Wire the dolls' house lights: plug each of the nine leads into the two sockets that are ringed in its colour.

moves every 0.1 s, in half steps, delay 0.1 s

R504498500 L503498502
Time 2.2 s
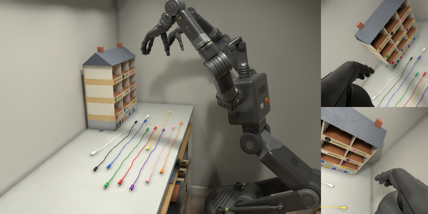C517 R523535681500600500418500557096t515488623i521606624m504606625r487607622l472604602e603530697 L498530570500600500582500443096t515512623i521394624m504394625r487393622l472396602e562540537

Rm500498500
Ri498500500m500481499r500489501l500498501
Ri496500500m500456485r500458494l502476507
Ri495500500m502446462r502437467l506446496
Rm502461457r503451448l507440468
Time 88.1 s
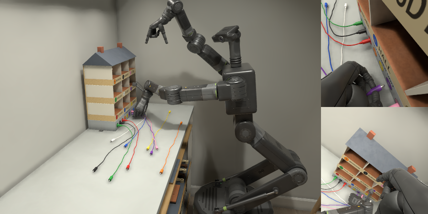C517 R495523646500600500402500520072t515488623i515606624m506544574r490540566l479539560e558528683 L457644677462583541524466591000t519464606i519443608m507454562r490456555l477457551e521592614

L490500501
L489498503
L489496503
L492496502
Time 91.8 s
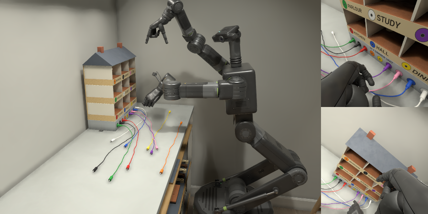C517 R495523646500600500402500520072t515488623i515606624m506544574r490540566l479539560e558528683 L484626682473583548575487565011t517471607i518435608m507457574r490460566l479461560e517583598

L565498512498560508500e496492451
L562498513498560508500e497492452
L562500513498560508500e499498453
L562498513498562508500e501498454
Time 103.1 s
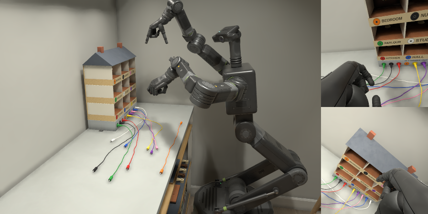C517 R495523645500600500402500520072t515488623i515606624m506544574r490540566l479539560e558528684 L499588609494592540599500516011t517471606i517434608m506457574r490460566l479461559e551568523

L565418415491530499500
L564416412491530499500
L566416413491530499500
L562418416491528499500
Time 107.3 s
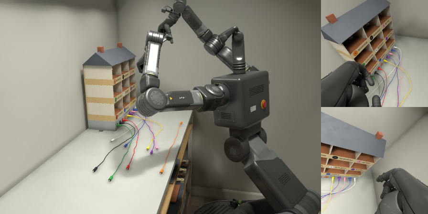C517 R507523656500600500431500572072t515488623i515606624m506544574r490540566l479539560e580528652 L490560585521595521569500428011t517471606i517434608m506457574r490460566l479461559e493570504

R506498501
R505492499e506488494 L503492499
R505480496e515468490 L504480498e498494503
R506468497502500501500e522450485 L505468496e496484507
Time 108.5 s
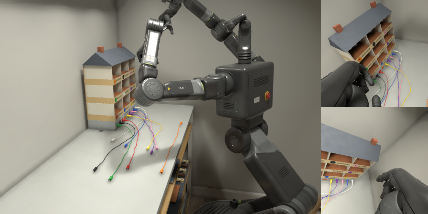C517 R507510656500600500431500572072t515488623i515606624m506544574r490540566l479539560e588508646 L490547585521595521569500428011t517471606i517434608m506457574r490460566l479461559e490562509

hold
hold
R505496499
L502502504
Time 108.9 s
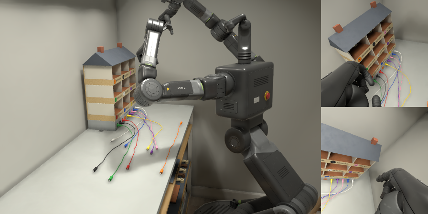C517 R507510657501600500431501572072t515488623i515606624m506544574r490540566l479539560e588508645 L490547585521595521569500428011t517471606i517434608m506457574r490460566l479461559e490562510

L495526525493492500500
L485556549487486502500
L480584571485480503500
L480600579484478504500
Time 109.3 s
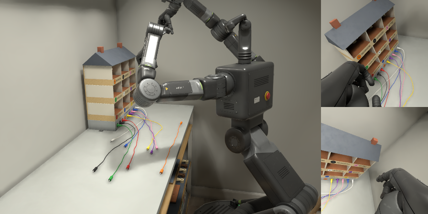C517 R507510657501600500431501573072t515488623i515606624m506544574r490540566l479539560e588508645 L487560595519597515576495435011t517471606i517434608m506457574r490460566l479461559e487564514

L485610579484478504500
L494614575487480506500
L506616570492482507500
L518618568495482509500
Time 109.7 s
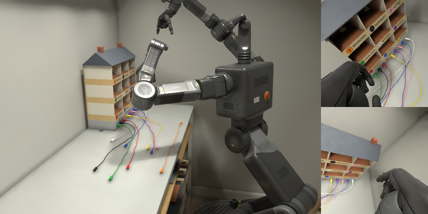C517 R507510657501600500431501573072t515488623i515606624m506544574r490540566l479539560e588508645 L485580608514599509583493445011t517471606i517434608m506457574r490460566l479461559e484571524

L531616566499484509500
L545614563505486507500
L558610559509486505500
L570602554514486504500
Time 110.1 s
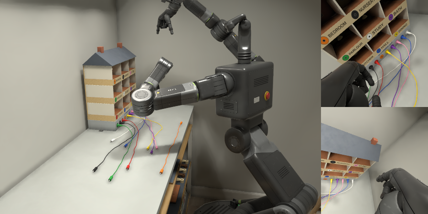C517 R507510657501600500431501573072t515488623i515606624m506544574r490540566l479539560e588508645 L492604621509599512589497454011t517471606i517434608m506457574r490460566l479461559e483582535

L585594549520486502500e510566547
L598586543526486499500
L612570534532484493500
L617558528538482487500
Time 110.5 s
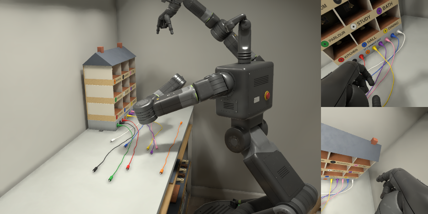C517 R507510657501600500431501572072t515488623i515606624m506544574r490540566l479539560e588508645 L514623631509594532594503465011t517471606i517434608m506457574r490460566l479461559e486597546

L613554521540482484500
L595558515535482483500e548582516
L558564512522488490500e537556500
R503498499 L526562511
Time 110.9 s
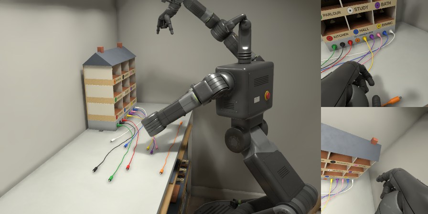C517 R507510657501600500431501573072t515488623i515606624m506544574r490540566l479539560e588508645 L529633635513585551597500474011t517471606i517434608m506457574r490460566l479461559e495613550

L506542506
L501516503
L499500502500500500500
L502498501
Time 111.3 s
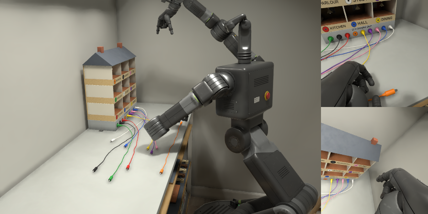C517 R507510657501600500431501573072t515488623i515606624m506544574r490540566l479539560e587508645 L530639636513585551597500475011t517471606i517434608m506457574r490460566l479461559e497615549

hold
L505504512
L511516534
L513528545500498500500
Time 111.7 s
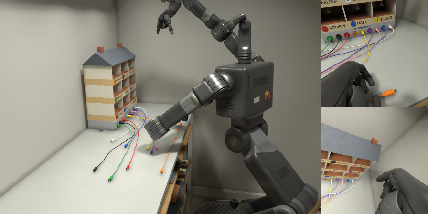C517 R507510656501600500431501573072t515488623i515606624m506544574r490540566l479539560e587508645 L531641640513585551597500475011t517471606i517434608m506457574r490460566l479461559e498617551

L514534540
L509532524
L506528510500500500500e503504502
L503520502
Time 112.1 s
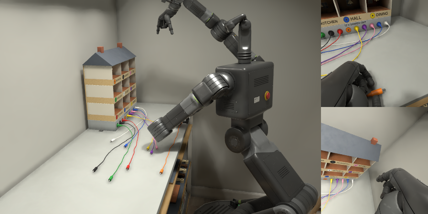C517 R507510657501600500431501573072t515488623i515606624m506544574r490540566l479539560e587508645 L532647645513585551597500476011t517471606i517434608m506457574r490460566l479461559e501620555

hold
hold
hold
Lt500497500i500503500
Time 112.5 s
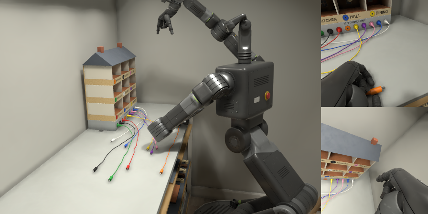C517 R507510657501600500431501573072t515488623i515606624m506544574r490540566l479539560e587508645 L532648645513585552597500476011t517471606i517435608m506457574r490460566l479461559e500620555

Lt500495500i501505500
hold
Li501505500
Li500505500
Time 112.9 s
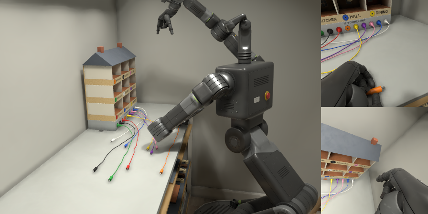C517 R507510657501600500431501573072t515488623i515606624m506544574r490540566l479539560e587508645 L532648645513585552597500476003t518467606i519440608m506457574r490460566l479461559e500620555

Lt499499500i500505500
Lt500498500i500502500
Lt500496498i501505498
Lt501485492i503515491m500500497r500500498l500499498
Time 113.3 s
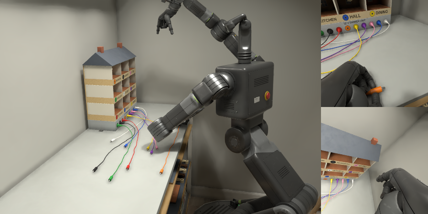C517 R507510657501600500431501573072t515488623i515606624m506544574r490540566l479539560e587508645 L532648645513585552597500476001t518466606i519443608m506457574r490460566l479461559e500620555

Lt503476484i505523483r500500497l501500497
L503498499t504474482i506524481m500500497r500500497l501499497
L503482499m500500497r500500497l501499497
L502460501t504474481m500500497r500500497
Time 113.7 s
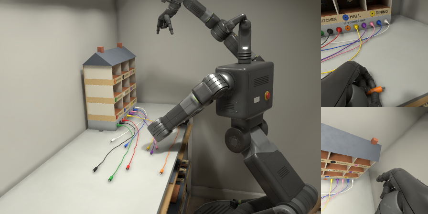C517 R507510657501600500431501573072t515488623i515606624m506544574r490540566l479539560e587508645 L532647644513585551597500476000t518464606i519444608m506457570r490460562l479460556e500620555

L498430503500498500500t504476482i506524481m500500497r500500497l500500498
L489414503500494500500t503479486i505521485m500500497r500500497l500500498e485476533
L459406507500478500500t502484490i504517489m500500497l500500498e483468541
L428412509498462499500t501488493i503513492m500500497r500499497l500499498e484466544
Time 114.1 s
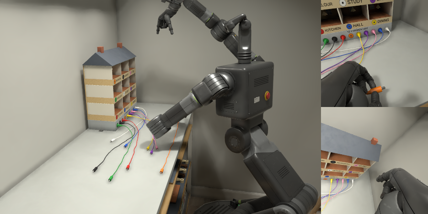C517 R507510657501600500431501572072t515488623i515606624m506544574r490540566l479539560e588508645 L526630645508585552599500485000t518464606i518444608m506456566r491460559l479460553e498616561

L411428514499454497500m500500497l500499498e486468540
L411444514499454497500e465432537
L409454514498452499500m500499498r499499499l500499499e443386534
L395458514498446499500t502487492i503514491e442364529
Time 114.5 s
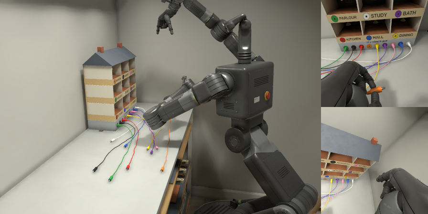C517 R507510657501600500431501573072t515488623i515606624m506544574r490540566l479539560e587508645 L507619648493585552598498518000t518464606i518444608m506456563r490459556l478459551e491602568

L385468515498440499500r499498499e460384525
L382484517499438497500t502484490i504516489m500499500e482420524
L383496518501436498500t502481488i504519487e496450530
L389508517501438498500t503479486i505521485e504472533
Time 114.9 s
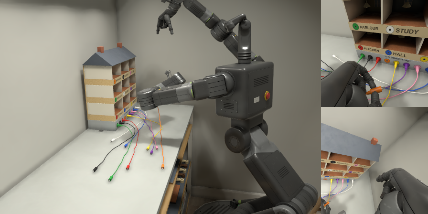C517 R507510657501600500431501572072t515488623i515606624m506544574r490540566l479539560e588508645 L482617651473585544582496557000t518464606i518444608m506455562r490457556l478458551e486584574

L400518514501438498500t504476483i506523482e513486542
L415530511499438497500t504474481i506525480e519496550
L432540509502438497500e525502556
L452550507502440497500i506525479e531510559
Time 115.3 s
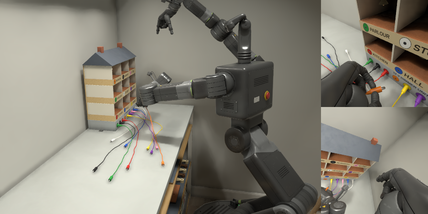C517 R507510657501600500431501572072t515488623i515606624m506544574r490540566l479539560e588508645 L467622653461586532555494583000t518464606i518444608m506455562r490457556l478458551e489583583

L460558505503442495500e536518558
L463572504503448495500e542526559
L460576505502460497500
L463570504
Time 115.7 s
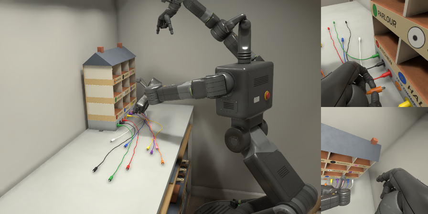C517 R507510657501600500431501572072t515488623i515606624m506544574r490540566l479539560e588508645 L457638654455588517520491598000t518464606i519443608m506455562r490457556l478458551e497587594

L470550504500494500500
L485526503
hold
Lt504477483i506523482
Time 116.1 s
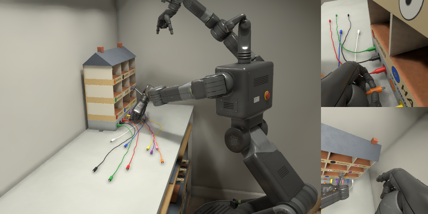C517 R507510657501600500431501573072t515488623i515606624m506544574r490540566l479539560e588508645 L454644654455588516519491598000t518464606i519443608m506455562r490457556l478458551e501589598

Lt503481487i505520486m500500499r500499498l500499499
Lt502485490i504516489m500499498
L495496501500500507500t502488493i503513492r500499499
L486492504504498514500m500500501
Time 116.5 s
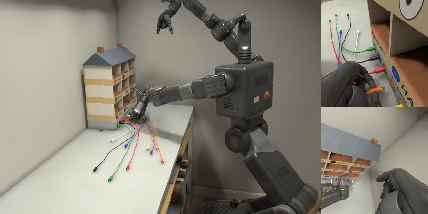C517 R507510657501600500431501573072t515488623i515606624m506544574r490540566l479539560e588508645 L453643654452586517519492598000t518464606i518444608m506454561r490457555l478457550e501589598

L485492505504498514500
L486494504
L486496504
L487498502r500500501l500501501
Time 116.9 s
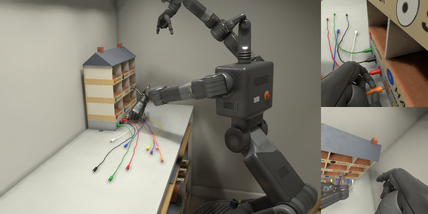C517 R507510657501600500431501573072t515488623i515606624m506544574r490540566l479539560e588508645 L449643655448584518519491598000t518464606i518444608m506454562r490456555l478457550e502589599

L495498501
L497496501t502485491i503515490
Lt502482489i504518487
Lt503480487i505520485l501500500
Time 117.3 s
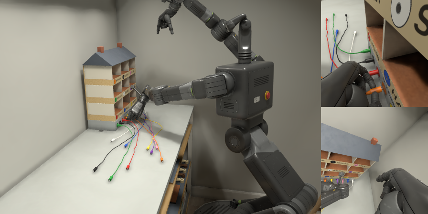C517 R507510657501600500431501573072t515488623i515606624m506544574r490540566l479539560e588508645 L449643655448584517519491598000t517464606i519444608m506454562r490457556l478458551e502589600

Lt503477485i505522483
Lt504475482i506524480
L496496502500498500500t504474481i506525479
L494496503499496497500
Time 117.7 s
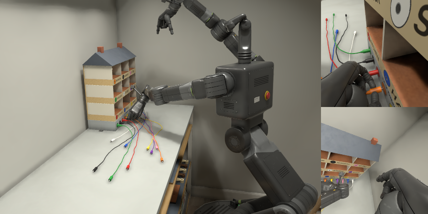C517 R507510657501600500431501573072t515488623i515606624m506544574r490540566l479539560e588508645 L449643655448584517518491598000t517464606i518443608m506454562r490457556l478458551e503589600

L491494504499494497500
L488494505499494497500
L486494504
L484494504500498500500
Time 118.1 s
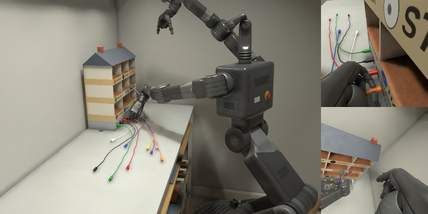C517 R508510657501600500431501573072t515488623i515606624m506544574r490540566l479539560e588508645 L448643656450585514514492599000t516463605i518442608m506454562r490457556l478458551e506587605

L479492504502498501500t506476483
L479492504
L485492503
L486492501
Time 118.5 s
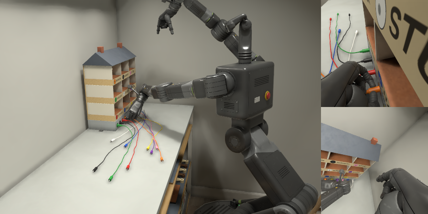C517 R508510657501600500431501573072t515488623i515606624m506544574r490540566l479539560e588508645 L447643656450585514513491599000t515462605i518442609m506454562r490457556l478458551e509586608

hold
hold
Rt500505501i500496501 L496494500t504486492i504517490
Rt500510502i500490502 L503496499t500499499i500502499
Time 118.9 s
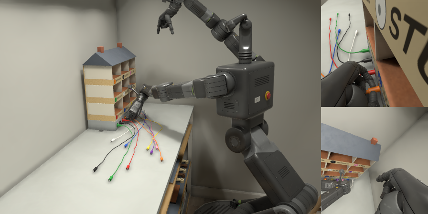C517 R508510657501600500431500572070t515489623i515604624m506544574r490540566l479539560e588508645 L447643656449585514513491599000t515462605i518442609m506454562r490457556l478458551e509587607

Rt500512501i500489501 Lt500501500i500499500
Rt500511499i500487496 L504494500t500502500i500498500
Rt500510494i500489491 L515478497i500498500
Rt500511487i500488484 L526462492500504500500t500503500i500498500
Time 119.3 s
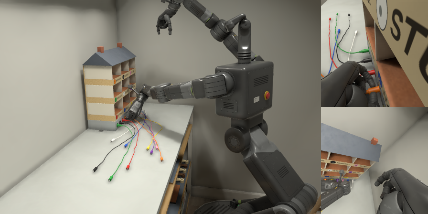C517 R507511657501600500431501572042t515507621i515584619m506544574r490540566l479539560e587508645 L448641656449585515513491599003t515464605i518439609m506454562r490457556l478458551e506587605

Rt501511484i501489486 L532458484498516499500t501507501i499494499m500501504r500501502l500501501
Rt501510488i501490492 L533462475498528499500t502506501i500496499m500502507r500502506l501502505e439496426
Rt501512494i501490498 L533468471497538501500i500498499m500502507r500501504l500501504e440494417
Rt501510498 L533470466497548501500m500501507r500502506l501502504e442490409
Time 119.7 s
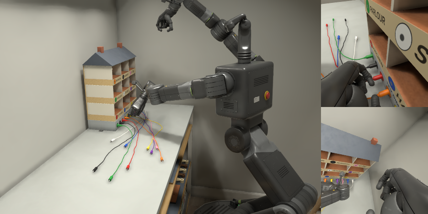C517 R507510657501600500431501573024t517519607i517572608m506544574r490540566l479539560e588508645 L453634653452585522529492595010t516470606i518435608m506456569r490458560l478460554e494586591

Rt501510499i501495500 L537472464495556501500t501501500m500500505l501502503
Rt500502499i500498499 L536466461496558502500l501501503
Rt500504498i502491496m500500498r500500498l500500498 L538460457495558501500r500500502
Rt499498500i500497500m501500500r499500500l501500500 L538452455496558500500m500500501r500500502l500500501
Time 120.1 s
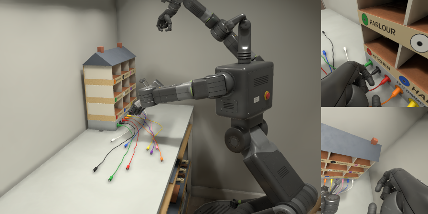C517 R507510657501600500431501572011t517528605i518563606m506544573r490540565l479539559e588508645 L461627644464585538567495574010t517471606i518435608m506457574r490460565l479461558e485583571

Rt500502500m500500501r500500501 L538444450493558500500l500500501e471460398
Rt501507498i501494499m500500499r500500499l500500499 L536432445493558500500l500500501e477454392
R503508502499500502500t501500501i500501501m499500500r501500500l500499500 L534422441492556502500e485452390
R502534501497500505500t500499501m500500501r500500501l500500501e524502558 L532416440492552502500e493454392
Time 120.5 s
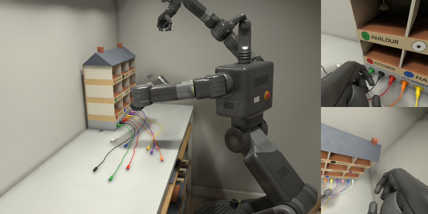C517 R507511657501600500431501573006t518531605i518561606m506544573r490540565l479539559e588508646 L468616635478587545588499547010t517471606i518435608m506457574r490460566l479461559e480575550

R501564505495500509500m500500501r500500501l500500501e536506585 L530412439492550502500e505452392
R502592508491502511500e538520598 L530408439490550501500
R500612507489502512500e533536600 L532400433490552501500
R498622503488502514500e523554596 L532398428490552501500
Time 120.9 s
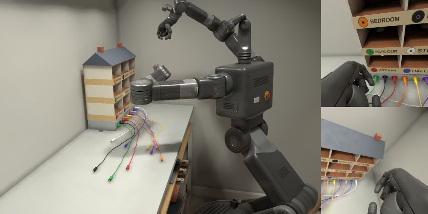C517 R506528658494600495432499573010t517529606i518565608m506544574r490540566l479539560e596512665 L474598622492589544599502513010t517471606i518435608m506457574r490460566l479461559e482566529

R498626503488502514500e517562586 L532396428490554501500
R498630503488502514500e514566575 L532396428490556501500
R497626505488502514500e514562564 L533396431492554502500
R497628505487502515500e513566558 L534394429491554504500
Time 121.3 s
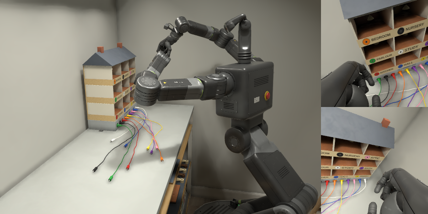C517 R504554658484598487433499574011t517529606i518565608m506544574r490540566l479539560e599524681 L481578607506592539597503476010t517471606i518435608m506457574r490460566l479461559e490561509

R497628505487502515500e510566550 L534394429489556503500
R497628505488502514500e509570544 L533396431490556501500
R496626507488502514500e506572538 L532398433490554501500
R496626507488502514500e505576535 L529410441490548501500
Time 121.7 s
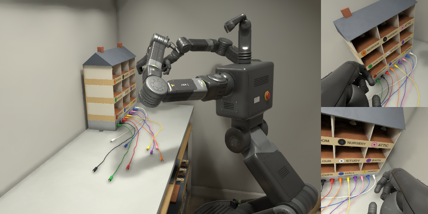C517 R503579659474594478434499575011t517529606i518565608m506544574r490540566l479539560e601538690 L487557593517594528582503442010t517471606i518435608m506457574r490460566l479461559e495559502

R499628506488502514500e505582531 L526424450492540502500
R497628505488502514500e504584525 L518450469495526501500
R496626507488502514500e504588521 L510478487
R497618505489502515500e505584515
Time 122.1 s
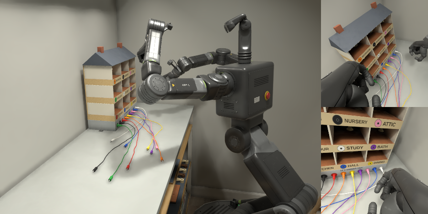C517 R501608660465589470435500576011t517529606i518565608m506544574r490540566l479539560e602555696 L491547585521596521569501427010t517471606i518435608m506457574r490460566l479461559e494557503

R498606503490502513500 L502498501498500499500
R501564503
R502526501
R502500501
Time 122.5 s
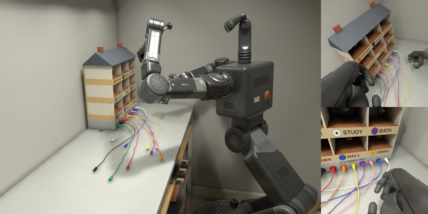C517 R501620660460586467436500577011t517529606i518565608m506544574r490540566l479539560e603566697 L491547585521596520569500427010t517471606i518435608m506457574r490460566l479461559e494557503

hold
hold
R502496501499500502500
hold
B500502505
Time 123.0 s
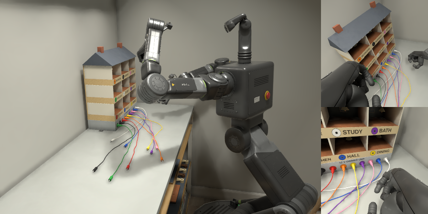C517 R500620660460585467436500577011t517529606i518565608m506544574r490540566l479539560e603566697 L491547585521596520569500427010t517471606i518435608m506457574r490460566l479461559e494557503

B499506515
B497512527
B496517538
B495522548
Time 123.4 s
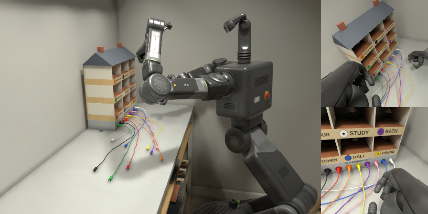C517 R495620652462585464432500573011t517529606i518565608m506544574r490540566l479539560e592566693 L489547577520596521573500431010t517471606i518435608m506457574r490460566l479461559e498557491

B494526557
B492529564
B491531571
B491533576
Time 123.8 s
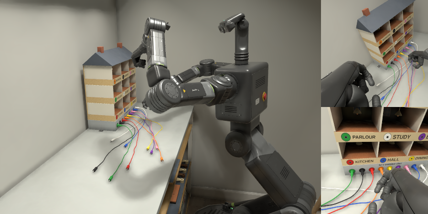C517 R478620620469585458420500560011t517529606i518565608m506544574r490540566l479539560e566566677 L485547545516596525584500445010t517471606i518435608m506457574r490460566l479461559e510557461

B491534578
R503498502 B490535579
B490534578
B491534578
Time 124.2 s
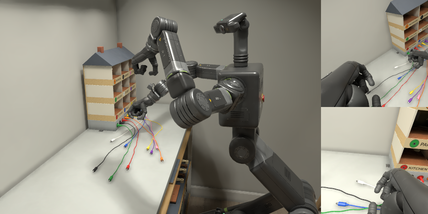C517 R464620570481585452407500537011t517529606i518565608m506544574r490540566l479539560e537566651 L491547499509596528595500469010t517471606i518435608m506457574r490460566l479461559e534557428

B492532572
B492530567
B493526560
B494522551
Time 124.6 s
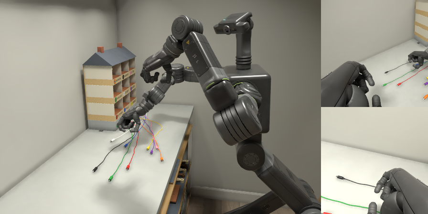C517 R463620533490585449402500520011t517529606i518565608m506544574r490540566l479539560e518566624 L502547469504596529599500487010t517471606i518435608m506457574r490460566l479461559e559557405

B496518541
B497514531
B498508519
hold
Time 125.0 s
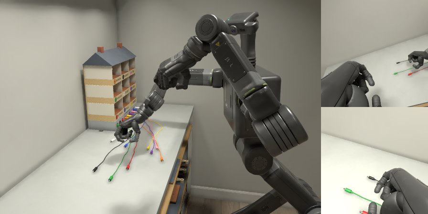C517 R465620510496586448400500508011t517529606i518565608m506544574r490540566l479539560e511566610 L512547451500596529600500498010t517471606i518435608m506457574r490460566l479461559e573557396

hold
hold
hold
hold
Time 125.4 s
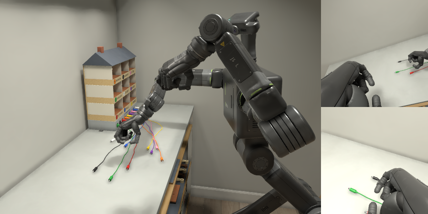C517 R465620511496585448400500508011t517529606i518565608m506544574r490540566l479539560e511566610 L512547452500596529600500498010t517471606i518435608m506457574r490460566l479461559e573557396

hold
hold
hold
hold
